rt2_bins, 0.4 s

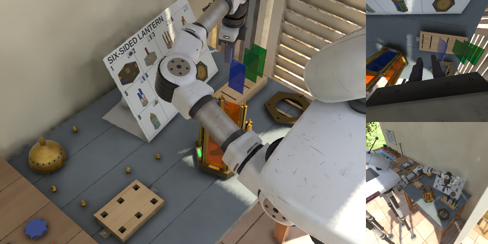R 651 -412 213, -1 0 -100, 27 -96 -1, 21. Base. Camera 74 600 1123, 41 -56 -72, -80 -60 1

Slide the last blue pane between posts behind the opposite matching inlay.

0 125 92 108 127 127 73 205 128 128 128
